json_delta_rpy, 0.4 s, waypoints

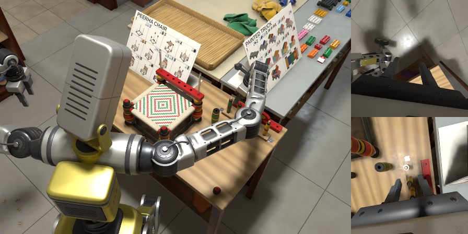R 529 -477 857, 14 21 -97, 85 -53 0, 44. L 334 393 942, 0 0 -100, 100 10 0, 54. Base. Camera -437 -315 1899, 62 8 -78, 13 -99 0

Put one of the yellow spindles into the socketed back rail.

{"right": {"position": {"x": -30.2, "y": -31.1, "z": -0.1}, "rotation": {"roll": 0.2, "pitch": 0.0, "yaw": -3.4}}, "left": {"position": {"x": 4.4, "y": -3.8, "z": 0.1}, "rotation": {"roll": 0.0, "pitch": 0.0, "yaw": -0.9}}, "base": {"forward": 0.0, "left": 0.0, "turn_left": 2.7}}
